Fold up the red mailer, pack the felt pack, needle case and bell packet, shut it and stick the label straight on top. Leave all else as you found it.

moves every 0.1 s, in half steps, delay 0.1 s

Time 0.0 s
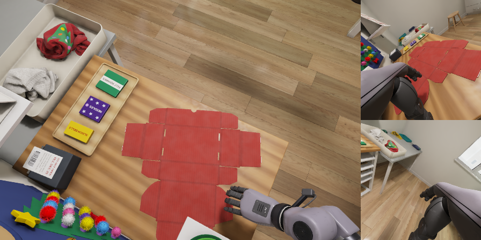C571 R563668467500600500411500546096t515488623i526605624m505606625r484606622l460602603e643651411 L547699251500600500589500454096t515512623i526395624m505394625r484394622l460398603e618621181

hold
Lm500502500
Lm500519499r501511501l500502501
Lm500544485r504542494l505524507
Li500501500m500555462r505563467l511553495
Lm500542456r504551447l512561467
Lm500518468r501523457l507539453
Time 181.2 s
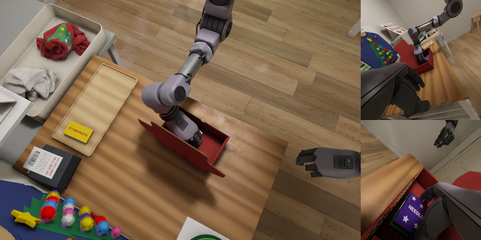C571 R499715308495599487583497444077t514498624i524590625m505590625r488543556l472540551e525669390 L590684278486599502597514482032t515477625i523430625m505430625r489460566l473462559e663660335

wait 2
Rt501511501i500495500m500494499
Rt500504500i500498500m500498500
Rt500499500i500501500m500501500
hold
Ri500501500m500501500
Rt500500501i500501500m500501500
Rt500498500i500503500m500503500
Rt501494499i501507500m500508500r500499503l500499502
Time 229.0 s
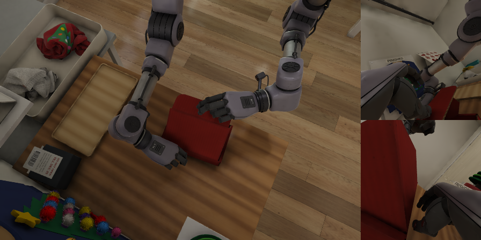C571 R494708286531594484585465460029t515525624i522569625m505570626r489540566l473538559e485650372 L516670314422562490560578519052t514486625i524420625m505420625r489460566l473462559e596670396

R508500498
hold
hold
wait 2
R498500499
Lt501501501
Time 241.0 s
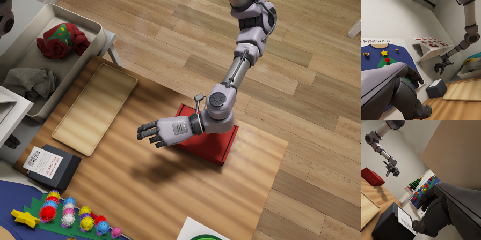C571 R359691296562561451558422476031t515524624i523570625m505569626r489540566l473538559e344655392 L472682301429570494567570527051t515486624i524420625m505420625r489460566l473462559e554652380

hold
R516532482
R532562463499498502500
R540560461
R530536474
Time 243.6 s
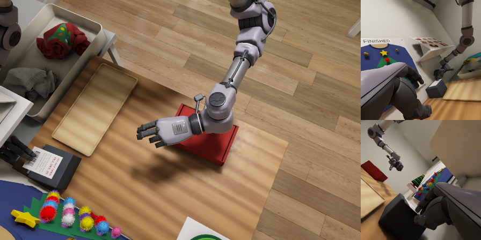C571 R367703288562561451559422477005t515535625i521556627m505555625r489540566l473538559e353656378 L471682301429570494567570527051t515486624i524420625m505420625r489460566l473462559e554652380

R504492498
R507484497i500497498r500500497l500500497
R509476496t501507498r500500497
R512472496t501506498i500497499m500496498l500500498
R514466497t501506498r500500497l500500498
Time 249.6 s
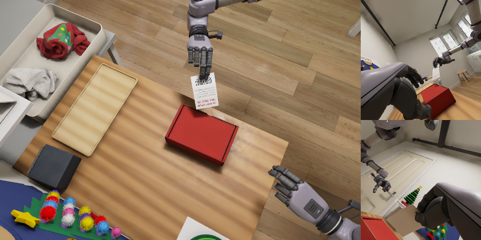C571 R515675346495546411509412454000t515540624i521552624m505551625r488543556l472540551e584658427 L566682267456570556559570459051t515486624i524420625m505420625r489460566l473462559e678652241

hold
hold
hold
hold
R504502463502516504500 L468506520504502498500t500497500i500503500m500503500
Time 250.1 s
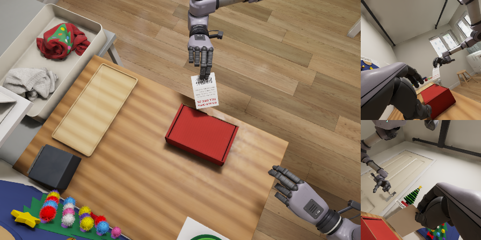C571 R515675346495546411509412454000t515540624i521552624m505551625r488543556l472540551e585658427 L566682267456570556559570459051t515486624i524420625m505420625r489460566l473462559e678652240

R510502426503532507500 L435514540508502495500t500495500i500505500m500505500
R512502416502538508500 L419516551509504494500m500505500
R511502422504540509500t500508498i500494498m500495498 L420516549507504493500t500496500i500505500m500505500
R508502427504542509500t501509497i499493497m500494497 L420516549506504494500t500497500i500505500m500505500
R507504436503542511500t501510497 L423516549506502494500t500497500i500505500m500505500
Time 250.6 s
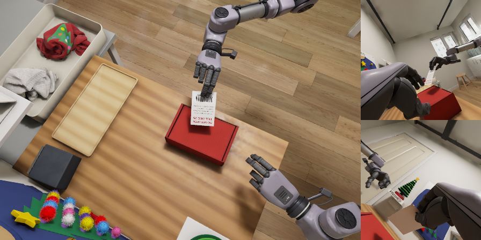C571 R516676329469547418501414450000t515540624i521552624m505550625r488543556l472540551e598666417 L550686278462568562561569461040t515481624i523426625m505426625r489460566l473462559e661666258

R502506447503540511500t501511496i499493497 L423516549506502494500t500497500i500504500m500505500
R500510455502538508500m500494497 L420514549509504494500t500497500i500504500m500505500
R495516466501524506500t501509497i500494498m500495497 L420516549509504494500t500497500i500504500m500505500
R491524473t501507498i500495498m500496498 L421516548506504494500t500497500i500504500m500505500
R490536482502502501500 L419516551506502494500t500497500i500505500m500505500
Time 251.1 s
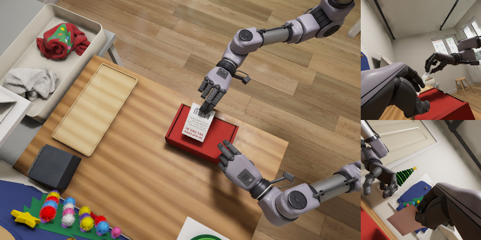C571 R514679318443546431492414449000t515540624i521551624m505550625r488543556l472540551e616671395 L530690291468565568563569464029t515477624i522432625m505434625r489460566l473462559e636669275

R493544489 L427514546506502494500t500496500i500505500m500505500
R501560498 L456510529505502496500t500496500i500505500m500505500
R506570509 L484504511t500496500i500505500m500505500
R508564514 Lt500496500i500505500m500505500
R506544513 Lt500496500i500505500m500505500
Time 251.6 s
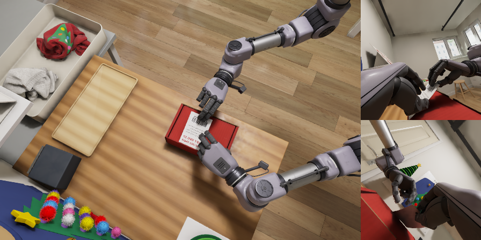C571 R514693317443546432492414449000t515539624i521551624m505550625r488543556l472540551e613671394 L518692300471564572565568466016t515472624i522440625m505442625r489460566l473462559e620666281

R503528511 Lt500496500i500505500m500505500
R503520507 Lt500496500i500505500m500505500
Lt500496500i499505500m500504500
Lt500496500i500505500
Lt500496501
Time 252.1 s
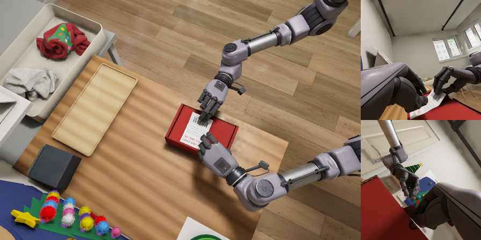C571 R515699319443546432492414449000t515539624i521551624m505550625r488543556l472540551e611671397 L518693300471564571565568466003t515466624i521447626m505449626r489460566l473462559e620666281

Lt500496500
Lt500495500
Lt500495500
L480506502t501489496i500506497m500505497r500500499l500500499
L447516505t502477490i499512495m500511494r500500497l500500498
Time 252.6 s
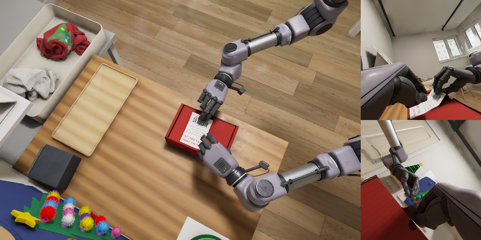C571 R515699319443546432492414449000t515539624i521551624m505550625r488543556l472540551e611671397 L518693300471564571565568466000t515460625i521449626m505450625r489460566l473462559e620666281

L430522506t503477490l500500497
L442524506t502485494i499509496m500506497r500500497
L467528503498498499500t501495498i500504498m500501500r500500497l500500498
R502502501 L487528502t500500499i500502499m500498500l500500498
L496528500i500501499m500499500r500500497l500500498
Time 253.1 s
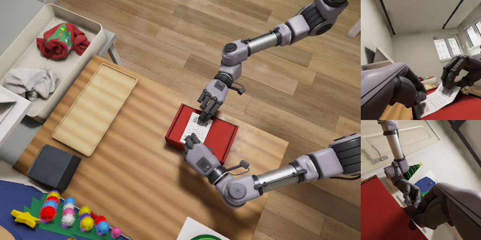C571 R514699319443546432492414449000t515539624i521551624m505550625r488543556l472540551e611671397 L505699301471564571565568466000t515458624i521449625m505452624r489460561l473462556e606659278

L500526500m500499500r500499498l500499498
L500520500r500499499l500499499
L503518499t500496499i499507498m500504499r500499501l500499501
Lt500495499i499508498m500505499r500500502
Lt500494499i499509498m500506499
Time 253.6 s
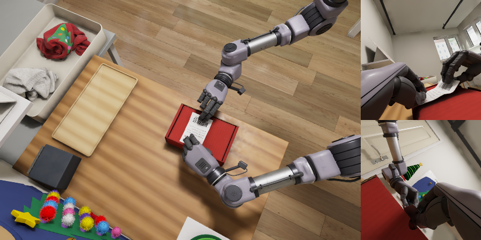C571 R514699319443546432492414449000t515539624i521551624m505550625r488543556l472540551e611671397 L505702301470563572564569466000t516457623i521447626m505450624r488459560l473461554e603657277

Lt500492497i499509497m500507498
Rt500504499i500498499m500498499 Lt501491497i499511496
Rt499500500i500499500m500499500 Lt501490496m500508497
Rt500499500i500501500m500501500 Lt501489496i499511496
Rt500499500 Lt501488496i499512496m500509497r500500499
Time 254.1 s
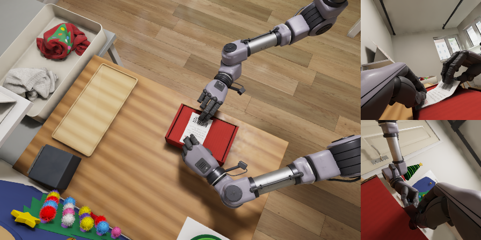C571 R514699319443546432492414449000t515539624i521552625m505550625r488543556l472540551e611671397 L504701301470563571564569466000t515456623i521448626m505450624r488459561l473461555e603657277

Rt500499500i500501500m500502500 Lt502487494i499512495
Rt500498500i500502500m500502500 Lt502485494i499513495m500509496l500500499
Rt500494500i500505500m500506500 Lm500510496
Rt500489500i501509501m500512500r500498504l500499504 Lt503483493i499514494m500510495r500499499
Rt500485500i501512501m500514501r500497506l501498505 Lt503482492m500511495
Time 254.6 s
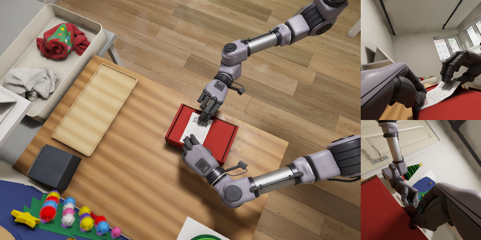C571 R514699319443546432492414449005t515535624i521556624m505554625r488543556l472540551e611671397 L504701301470563571564569466000t515456623i521449626m505451624r488459560l473461554e603657277

Rt500486500r500498508l501498506 Lt503481492i499514494l500500499
Rt499488499m500505500l500499504 Lt503480491i499515494r500500499
Rt499488500i500502500r500500504l500500503 Li499516493m500512494
Rl500500502 Lt504479490m500513494r500500499
Rt498488501 Lt504478489i499517493m500513493l500499499
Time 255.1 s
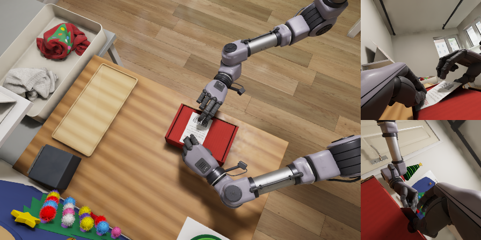C571 R514698318443546432492414449024t516528623i522566625m505567625r489540565l473538559e611671396 L504701301470563572564569466000t514455623i521449626m505451625r488458558l473461553e603657277

R502502508498504492500 Lt504477489m500514493r500500499
R497492512491510480500t498487501 Lt504476488i499518492
R496488514490512478500t498488501 Lt505475487i499518492m500515492r500499499
R502492515494508487500t498491501 Lr500499498l500500498
R509498520t497496501 Lt505474486i498519491m500516491
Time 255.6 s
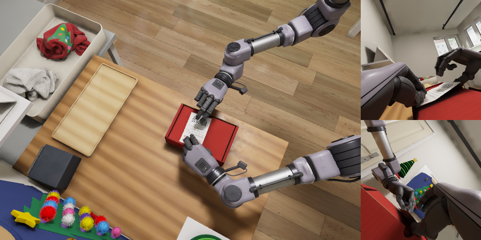C571 R513696319444548433480413454034t516518624i522567625m505567625r489540566l473538559e613671396 L504701301470563572564569466000t514455623i521449626m505451625r488458557l472460552e603657277

R512498522t499502501 Lt505473485i498520491
R511498523t499504501
R514496530t500505500
R512496526t501507499
R509496512t501506499
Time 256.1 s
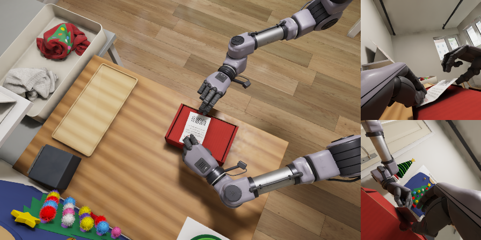C571 R516696326444549433479413455031t514521625i522567625m505567625r489540566l473538559e616670402 L504701301470563571564569466000t514454622i521450626m505451625r488457556l472460550e603657277

hold
hold
Lt505474485
Lt504481490i499515494m500512494r500499498l500499499
R502502501 Lt502489494i499510496m500508496l500499498
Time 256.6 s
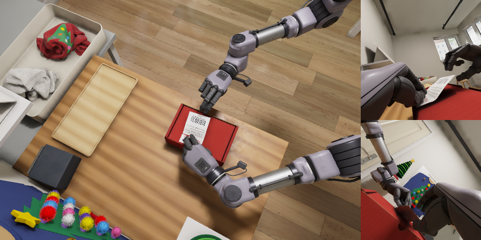C571 R516695326444549433479413455026t515526624i522567625m505567625r489540566l473538559e617670404 L504701301470563571564569466000t513454622i521450626m505450625r488457556l472460550e603657277

R502502504 Lt501498498i500505498m500504499r500499498
Lt503487494i499511496m500509496r500500501l500500501
Lt504475487i499518492m500515492
Lt505473486i498519491m500516491
Lm500517491
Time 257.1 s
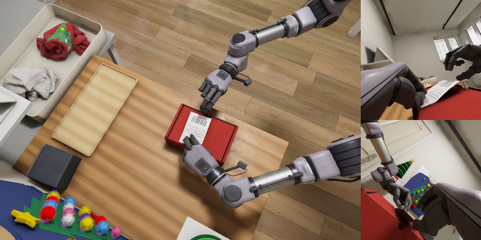C571 R517695327444549433479413455026t515526624i522567625m505567625r489540566l473538559e617670404 L504701301470563571564569466000t513454621i521450626m505450625r488456555l472459550e603657277

R499496497t500498500i500503500m500503500
R491474485507500497500 Li498519491
R481454470510498495500 Lt506474487
R471466449
R465496431
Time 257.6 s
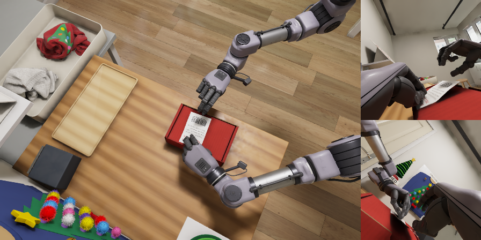C571 R514689322446553434478416451030t514524624i522569625m505570625r489540566l473538559e618670399 L504701301470563571564569466000t513453622i521449626m505450625r488456555l472459550e603657277

R467518428 Lt505478488i499518492m500515492
R475526435 Lt503487493i499513495m500511495r500499498l500499498
R485532460 Lt502495496i499508497m500507497
R493532481 Lt501504500i500504499m500503500r500499498
R499530494 Lt500504500i500502499m500502500r500501501l500501502
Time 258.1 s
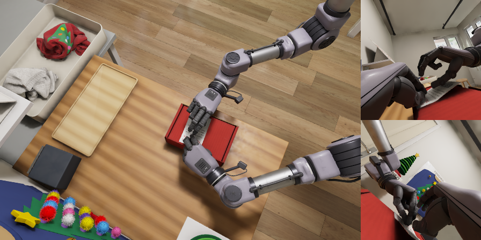C571 R506695307446553435477416451031t514524624i523570625m505570625r489540566l473538559e609670383 L504702301470563571564569466000t514455622i521449626m505449625r488456554l472458549e603657277

R501524498 Lt501499500i500504499m500504499r500502504l501502504
R503516502 Lr500502506l501503505
R504512505503500499500t500498500 Lt501498500i500504499m500505498r500502506l500502505
R507512507
R511510512t500495501 Lr500501503l500500502
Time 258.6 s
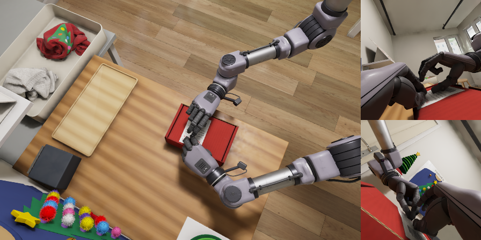C571 R506698308445553435477416451029t515528623i523572626m505570625r489540566l473538559e607670383 L504702301470563571564569466000t514456622i521449626m505449626r488459560l473462554e603657276

R513508520i500497499 Li500505498l500500501
R515506526t500491502i500499500 Lt502498500
R517506534t500490502 Li499506498m500506498
R519506538t500489502 Lt502497500l500500501
R521506541t500489502
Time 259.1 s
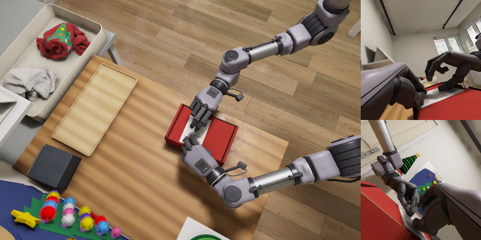C571 R509698313445553435477416451027t515528624i522569625m505570625r489540566l473538559e610671387 L504702301470563571564569466000t514456622i521449626m505449626r489460562l473462556e603657277

R521508541t500488501
R516508531t499488501
Rt499487501
Rt499486501
Rt499486501
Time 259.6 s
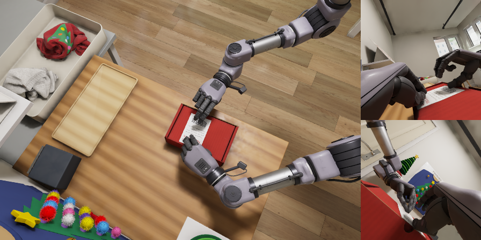C571 R512698319445553435477416451028t516527624i522569625m505570625r489540566l473538559e613671394 L504702301470563571564569466000t514455623i521449626m505449626r489460562l473462557e603657277

Rt499484501i500502500m500501500
R503504502t498480501i500505500m500505500 L503508502t501506501i500497500m500498499r500500501
R503496502t498475500i501508500m500508500 L503496499t501520503i501485502m500485501r500500503l500501502
R503468502t498471499i501509500m500509500 L503466499t501526502i502477500m500473500r500500503l500501503
R505442503t499472498 L504438500t501529502i502475500m500479500r500500503
R506432509t499481498 L510434495503498499500t500522499i502483498m500484498
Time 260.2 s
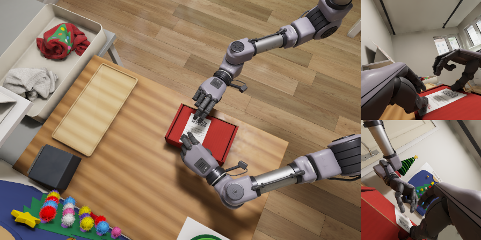C571 R512694319446553435477416450058t514506624i523578625m505579625r489540566l473538559e614671393 L504697300471564571565568466027t515474625i522434628m505430626r489460565l473462559e605658278

R508436514t500506501 L516444486504494500500t500510499i501490498m500493499
R515442526t501515502 L531454470504494500500t500502500
R524448541t501516501 L547460459506494499500
R533454556 L564466443506494499500
R536462563t500504500 L571472436506494501500
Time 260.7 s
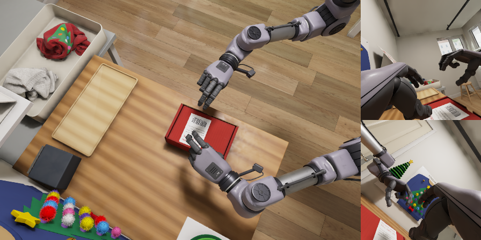C571 R516678326446554435477416450055t515511624i524580625m505580625r489540566l473538559e621670396 L512683293468562571567568471052t515487624i523420625m505420625r489460566l473462560e615664278

R536474560 L567484438504496500500
R528484550t500501500 L557492446504496500500
R524488548 L552496450
R525492544 L549498455503498499500
R516496527 L529498473
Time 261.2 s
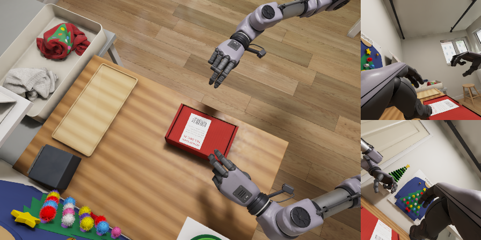C571 R524672340446554435477416450052t515513624i524580625m505580625r489540566l473538559e627665418 L527680278465560572568569475052t515487625i523420625m505420625r489460566l473462560e633667266

L509500489
hold
L500500500
hold
hold
hold
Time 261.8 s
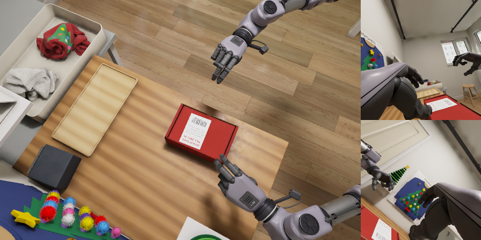C571 R526672342446553435477416450052t515513624i524580625m505580625r489540566l473538559e627662425 L530680276465560572568569476052t515487625i523420625m505420625r489460566l473462560e637667262

R498500499 L499502502
hold
hold
hold
hold
hold
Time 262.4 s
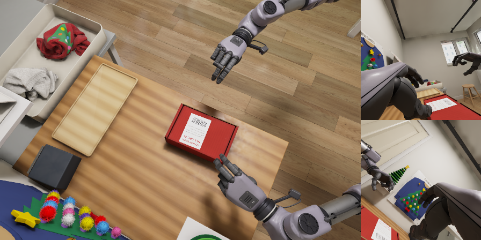C571 R525672342446553435477416450052t515513624i524580625m505580625r489540566l473538559e627663425 L530680276465560572568569476052t515487625i523420625m505420625r489460566l473462560e637667262

hold
hold
hold
hold
hold
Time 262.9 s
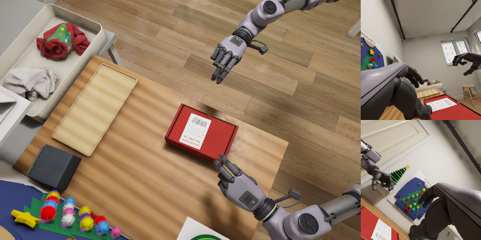C571 R525672342446553435477416450052t515513624i524580625m505580625r489540566l473538559e627663425 L530680276465560572568569476052t515487625i523420625m505420625r489460566l473462560e637667262

done
